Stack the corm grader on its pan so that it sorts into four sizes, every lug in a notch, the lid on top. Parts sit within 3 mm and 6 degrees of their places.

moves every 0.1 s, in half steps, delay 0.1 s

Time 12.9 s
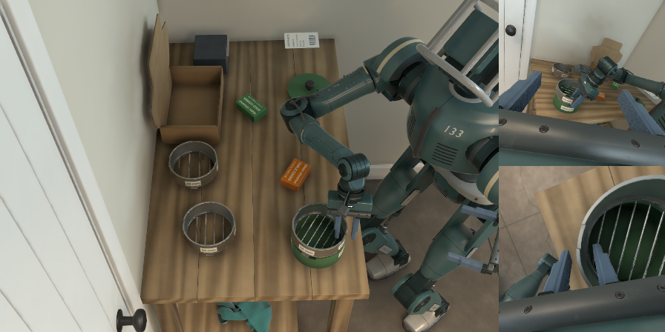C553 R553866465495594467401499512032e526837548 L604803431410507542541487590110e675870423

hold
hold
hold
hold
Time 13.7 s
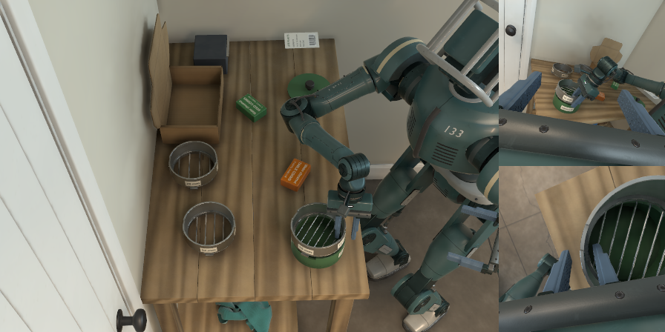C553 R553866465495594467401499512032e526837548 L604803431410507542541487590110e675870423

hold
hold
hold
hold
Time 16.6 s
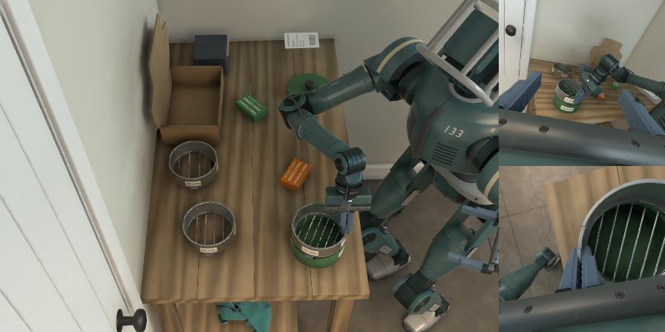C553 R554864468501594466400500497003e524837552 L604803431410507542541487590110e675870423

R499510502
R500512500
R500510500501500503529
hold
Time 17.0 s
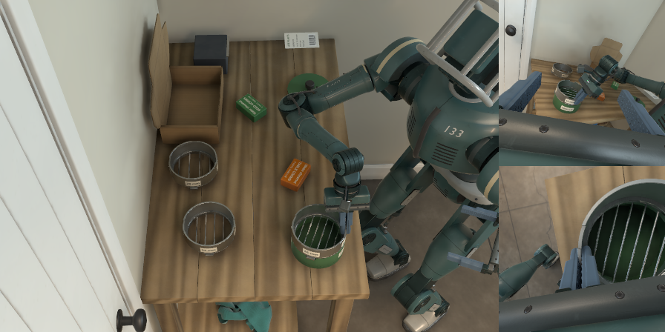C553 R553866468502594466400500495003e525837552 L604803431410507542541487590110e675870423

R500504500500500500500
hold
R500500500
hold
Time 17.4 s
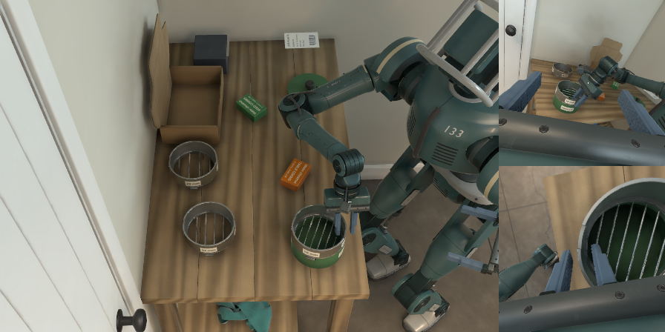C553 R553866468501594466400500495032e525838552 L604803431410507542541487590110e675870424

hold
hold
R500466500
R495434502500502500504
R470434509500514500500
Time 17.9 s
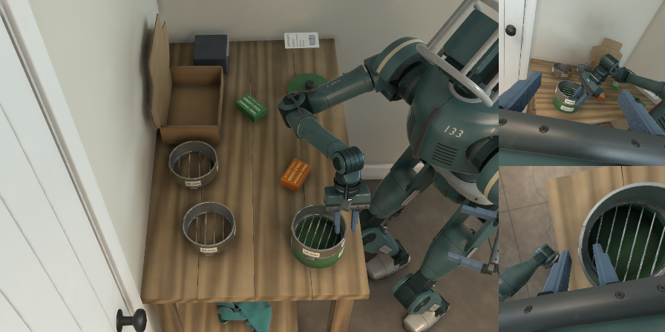C553 R553862468501594466400500495034e524837552 L604803431410507542541487590110e675870424

R443458517500526500500
R426482520497534501500
R423498521499536502500
R423506521499536502500
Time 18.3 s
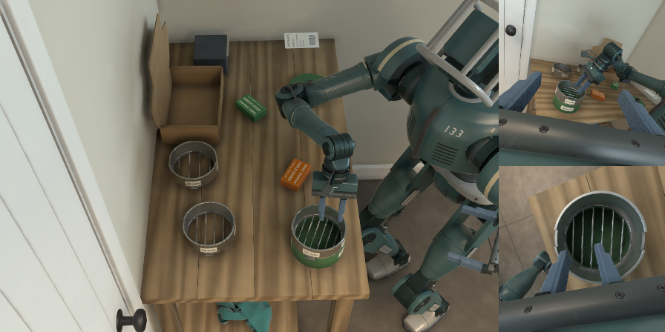C553 R539854472493594466402499517036e522831557 L604803431410507542541487590110e675870424

R421508522499536502500
R422510523497536501500
R422510523498536499500
R422510523500536500500
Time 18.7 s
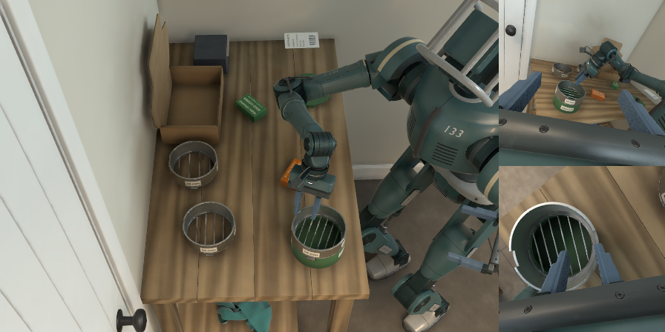C553 R523856477484593468410499543036e521831564 L604803431410507542541487590110e675870424

R421508522499536502500
R422508523499536502500
R424508524497536501500
R425508522497536501500
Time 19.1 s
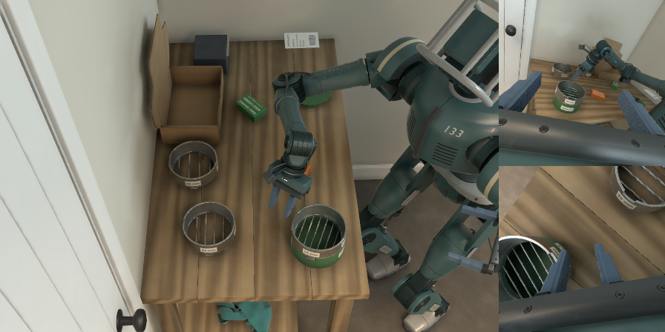C553 R508858481477593472422499562036e520831567 L604803431410507542541487590110e675870424

R422508523499538502500
R422508523499536502500
R424510524499536502500
R424508524499536502500
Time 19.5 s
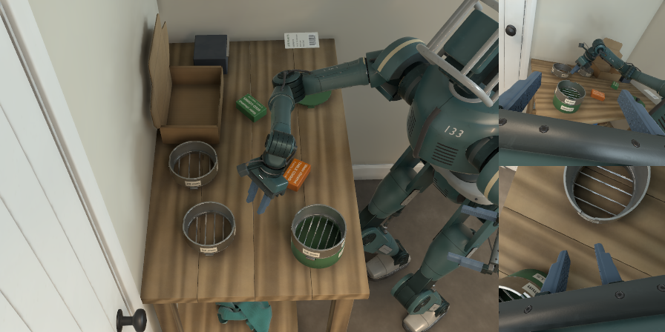C553 R490860487468593480444499583036e520830569 L604803431410507542541487590110e675870423

R424508524497536501500
R424508524497536501500
R423510526499536502500
R424510524499536502500
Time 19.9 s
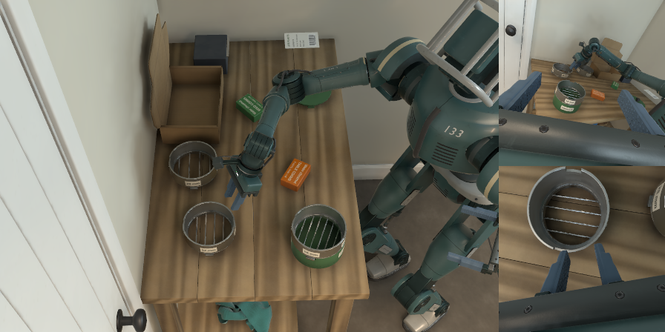C553 R474862492463592488468499595036e520829567 L604803431410507542541487590110e675870424

R427508523499536502500
R439506519499530502500
R452504516499524502500
R472504510
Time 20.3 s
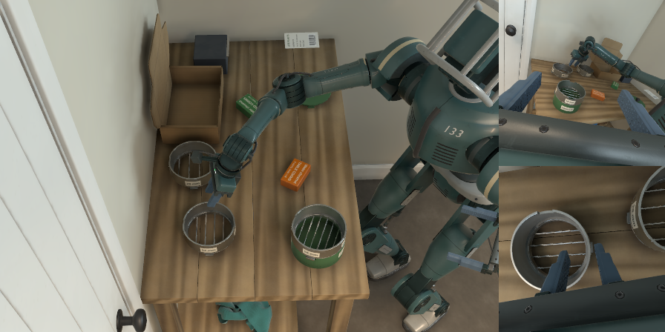C553 R461863496461592496490500599036e520827562 L604803431410507542541487590110e675870423

R489502504500504500500
hold
hold
R500526500
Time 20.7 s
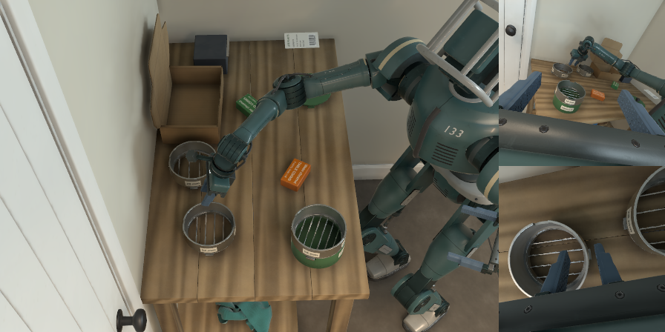C553 R459864497461592497492500600036e520827561 L604803431410507542541487590110e675870424

R497554501499502502492
R497568503
R499558502
R501536503
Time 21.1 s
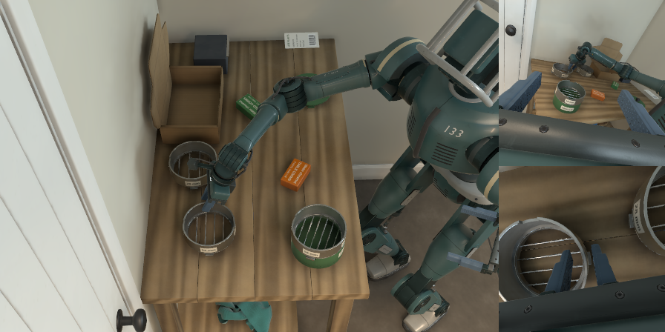C553 R459874497460592497492500600028e521831562 L604803431410507542541487590110e675870423

hold
hold
R500500500498500499472
hold
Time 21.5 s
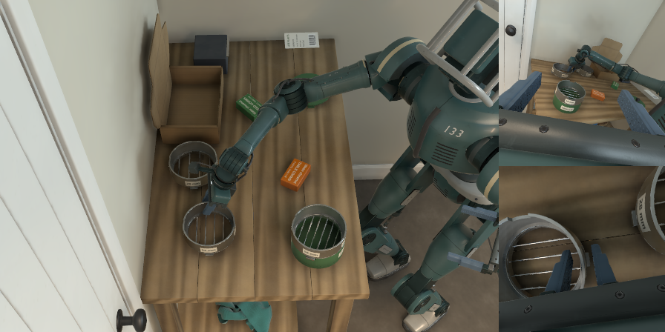C553 R459877497460592497492500600020e521833562 L604803431410507542541487590110e675870423

R500500500500500500500
hold
hold
hold
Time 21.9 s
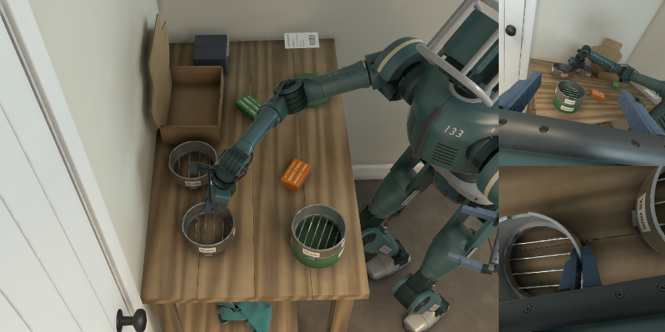C553 R459877497460592497492500600005e521833562 L604803431410507542541487590110e675870424

hold
hold
R500462500
R503426499500498500500
R520412489499486502500
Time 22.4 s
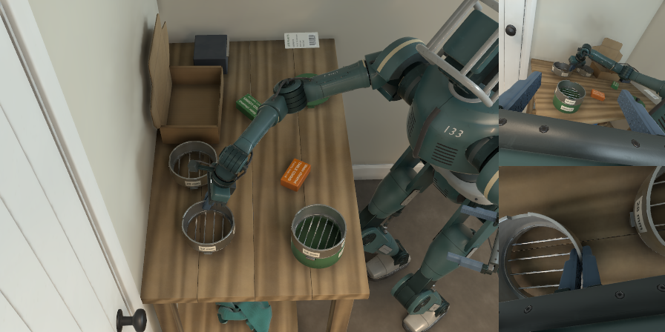C553 R459873497460592497492500600005e521832562 L604803431410507542541487590110e675870423

R542424479500472500500
R553442473500464500500
R556456472498462499500
R556466472498462499500
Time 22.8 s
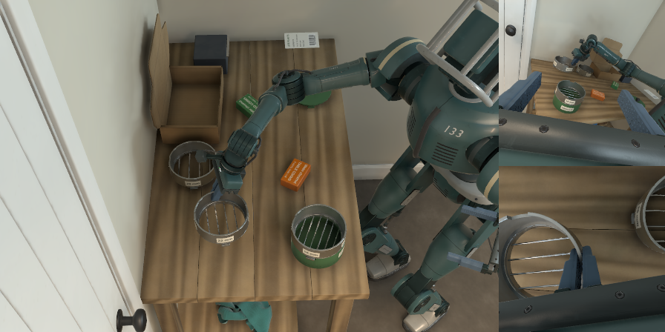C553 R468858493461592489472499596005e520826564 L604803431410507542541487590110e675870423

R556470472500462500500
R558472471500462500500e501506503
R558472471500462500500e500500500
R558472471498462499500e500498500
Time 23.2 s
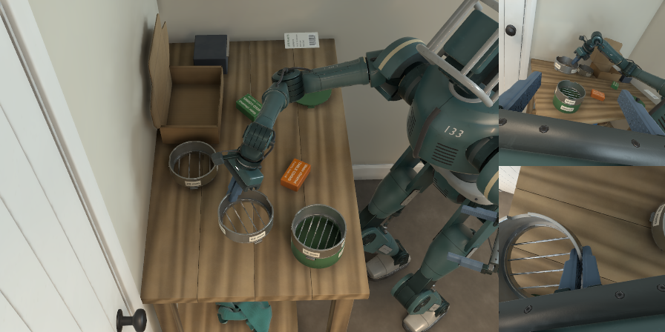C553 R481851486467592478444500583005e519826566 L604803431410507542541487590110e675870423

R558470471498462499500
R558472471500462500500
R558472471500462500500
R558472471500462500500
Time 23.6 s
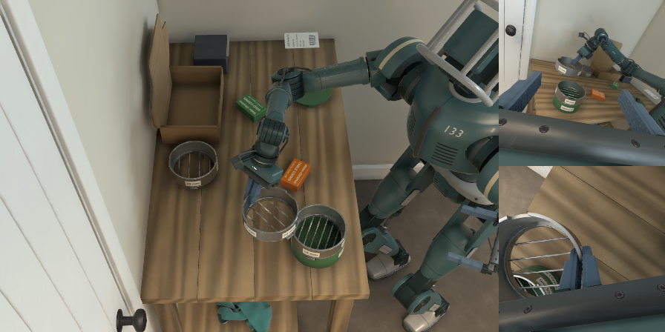C553 R494845480474592469423500563005e519825565 L604803431410507542541487590110e675870424

R558472473500462500500
R559470474498462499500
R557470475498462499500
R551476478500468500500
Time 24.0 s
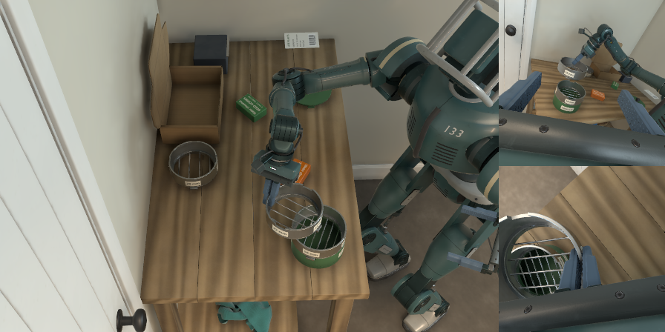C553 R506839474484592463408500539005e519822562 L604803431410507542541487590110e675870424

R540482483501474498500
R523488488
R506494496
R500500500498500499500
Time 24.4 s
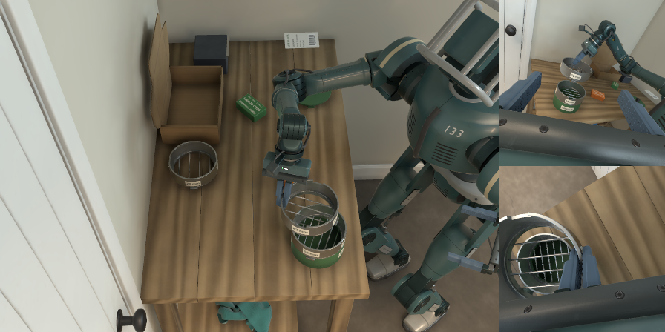C553 R511837472489592462404500528005e520821559 L604803431410507542541487590110e675870424

hold
hold
R515522500503498499500
R530548500
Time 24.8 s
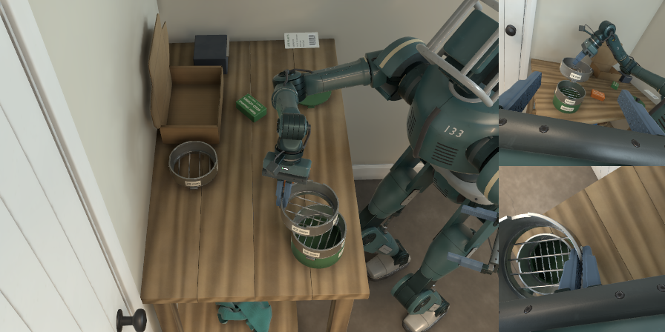C553 R512839472489592462404500527005e520822559 L604803431410507542541487590110e675870424

R536558498503498499500
R530552500503498499500
R520542500
R509532500
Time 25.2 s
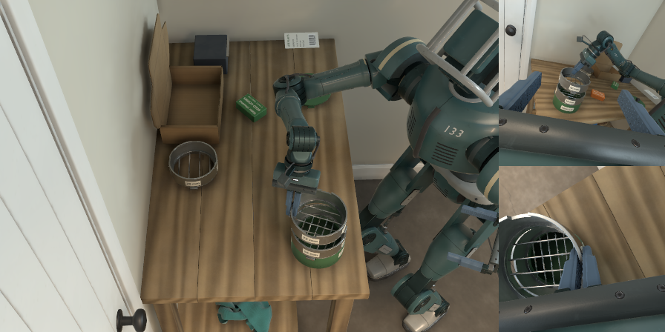C553 R518850471489592464403499526005e520828561 L604803431410507542541487590110e675870424

R502526501
R502524501
R502518501
R502512501500500500527
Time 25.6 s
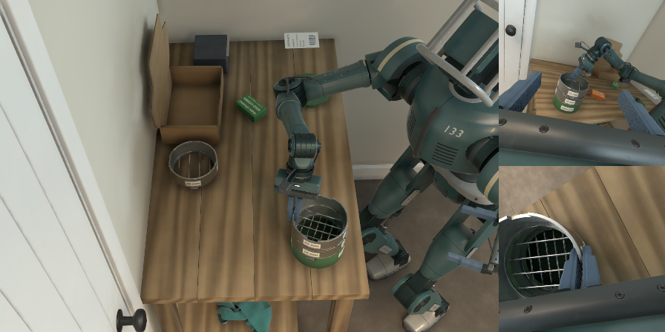C553 R519855472490592463403499526005e521831562 L604803431410507542541487590110e675870424

hold
hold
hold
hold
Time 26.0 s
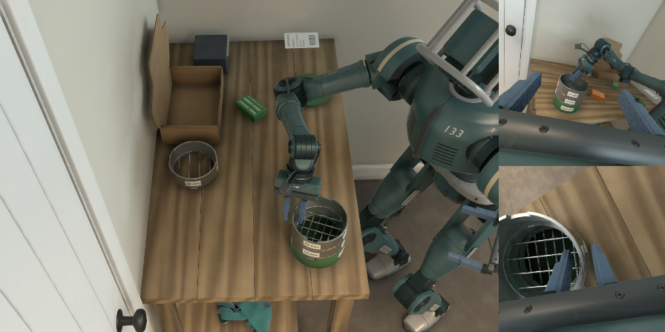C553 R519855472490592463403499526032e521831562 L604803431410507542541487590110e675870424

hold
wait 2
R500464500
R493432506500500500504
R468442530500506500500
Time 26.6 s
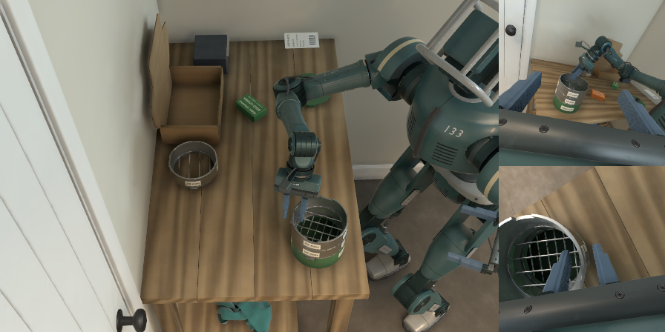C553 R519850472489592463403499526033e521830561 L604803431410507542541487590110e675870424

R437480555501512498500
R419510572500516500500
R417526575500516500500
R418534573500516500500
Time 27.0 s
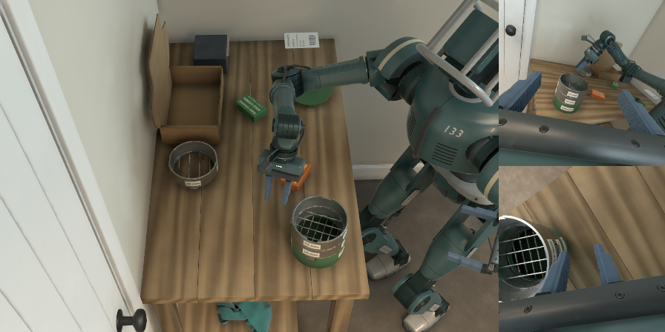C553 R503848485486592465407500536036e519827573 L604803431410507542541487590110e675870424

R419534572500516500500
R418536573500516500500
R418534573500516500500
R418534573500516500500
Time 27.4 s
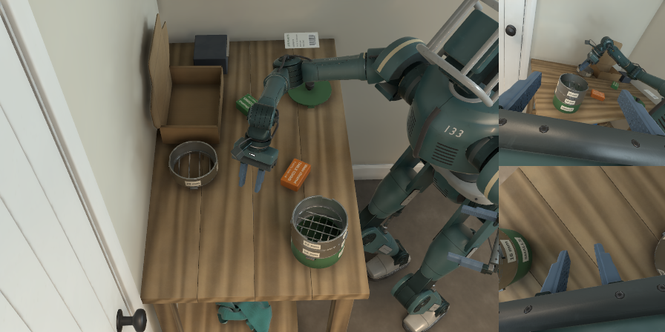C553 R486856501483593466411500546036e521830585 L604803431410507542541487590110e675870424

R416534573499518502500
R417536575499518502500
R421532572500516500500
R432528562500512500500
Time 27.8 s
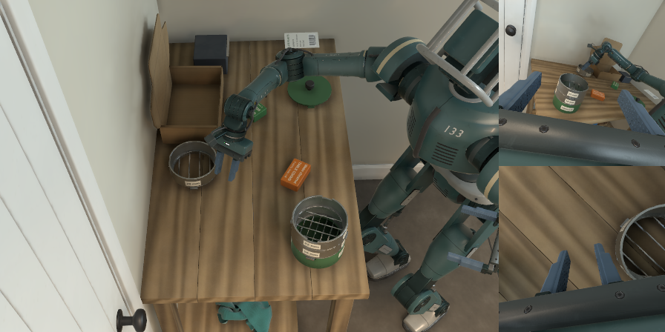C553 R469863516478592468418500557036e523831593 L604803431410507542541487590110e675870424

R444522548500510500500
R468512528499506502500
hold
hold
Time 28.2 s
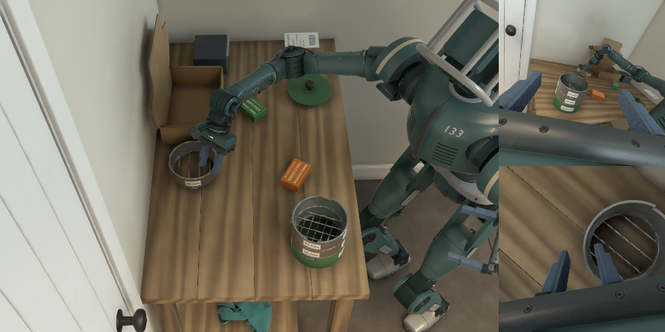C553 R461866523477592469420500560036e523831595 L604803431410507542541487590110e675870424

hold
R500526500
R502548501501502498492
R502560501
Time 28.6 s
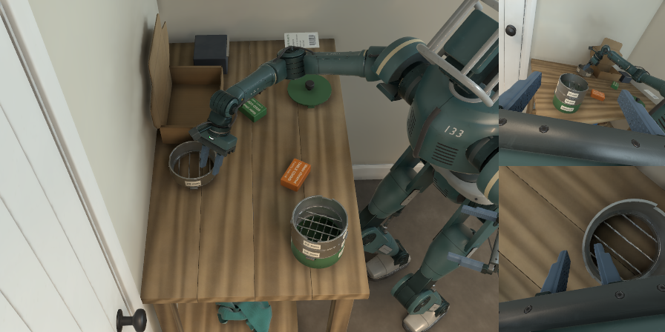C553 R462869523477592469420500561036e523832595 L604803431410507542541487590110e675870424

R502550501
R502532501
hold
hold
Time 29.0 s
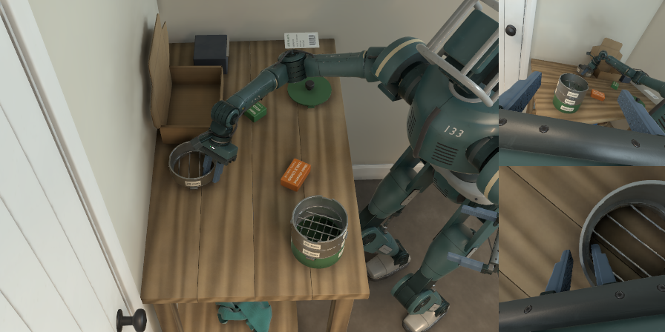C553 R462878523477592469421500561028e525836596 L604803431410507542541487590110e675870424

R500498500500500500472
hold
hold
hold
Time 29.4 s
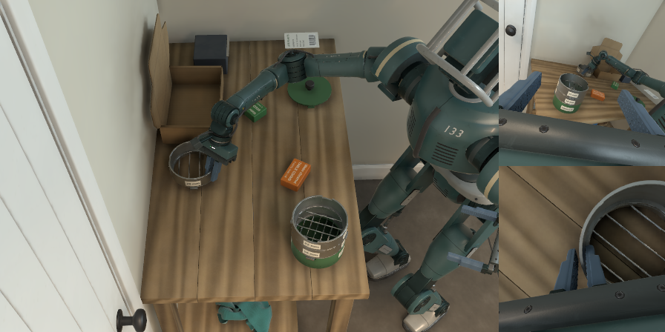C553 R462878523477592469421500561006e525836596 L604803431410507542541487590110e675870424

hold
hold
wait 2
R500466500
R504432495
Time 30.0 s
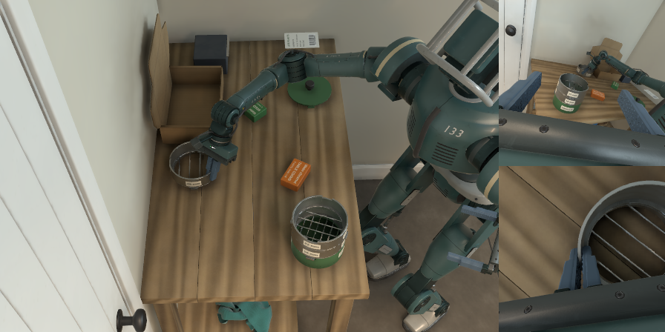C553 R462876523477592469421501561005e524835596 L604803431410507542541487590110e675870424

R518414478
R538422458
R553438438501502503500
R562454427
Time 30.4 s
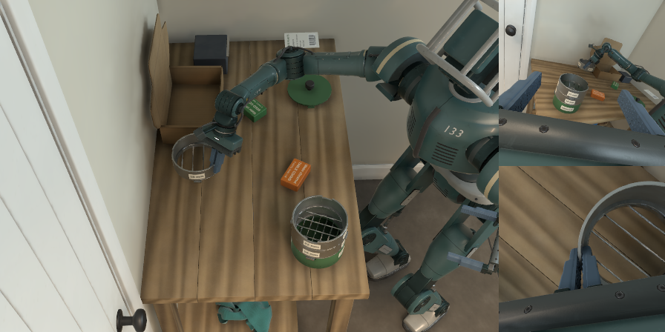C553 R469860515476592470421500562005e522830592 L604803431410507542541487590110e675870424

R567464422500502500500
R567466422500502500500
R567468422500504500500
R567466420
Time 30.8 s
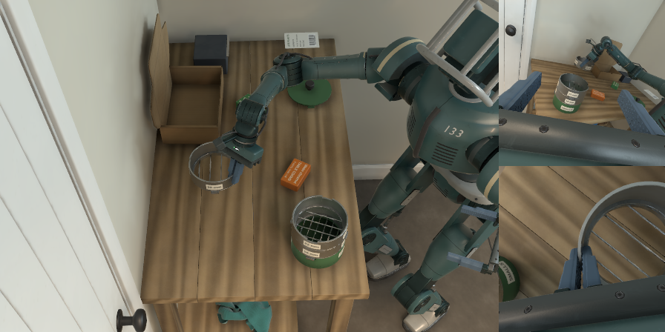C553 R481853501475592470423500563005e520829585 L604803431410507542541487590110e675870424

R567466422500502500500
R567466422
R567466422500502500500
R569466421
